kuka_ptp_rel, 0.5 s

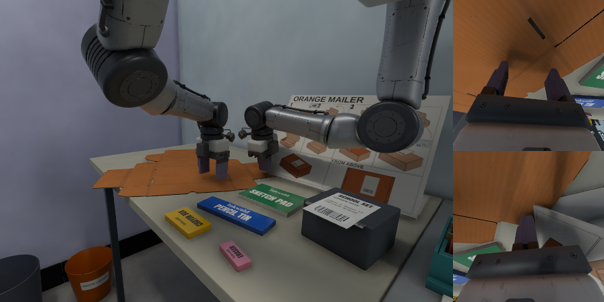R joints -7 -6 -2 103 -18 -96 -3, 352 -225 36, 0 -21 -98, 4 -98 21, 0. L joints 44 2 -85 69 45 -77 -18, 430 -66 35, -1 0 -100, -100 -4 1, 67. Torso joints 496. Base. Camera -85 368 260, 70 -67 -23, -69 -72 1

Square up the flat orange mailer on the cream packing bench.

R: PTP_REL {A1 1.10, A2 0.60, A3 2.17, A4 -1.80, A5 0.83, A6 0.71, A7 0.86}
L: PTP_REL {A1 -1.27, A2 -1.51, A3 -2.12, A4 -5.01, A5 -0.14, A6 4.36, A7 -0.82}
